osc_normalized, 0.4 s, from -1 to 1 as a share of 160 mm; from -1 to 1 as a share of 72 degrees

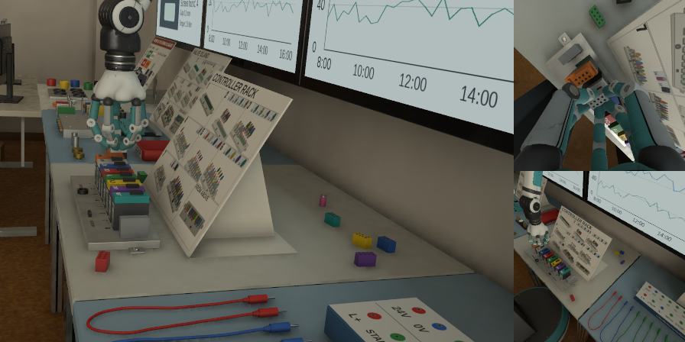R 263 64 892, 2 2 -100, 5 -100 -2, 10, tips 0 -17 146, 21 -7 146, 7 9 145, -6 9 145, -21 -7 146. Base. Camera 124 -1185 1160, 32 92 -24, 95 -31 9

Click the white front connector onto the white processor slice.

[-0.001, 0.005, -0.004, 0.003, 0.001, -0.007, 1.00, 0.000, 0.000, 0.000, 0.000, 0.000, 0.000, 0.000, 0.000, 0.000, -0.006, 0.006, 0.006, 0.000, 0.000, 0.000, 0.000, 0.000, 0.000]
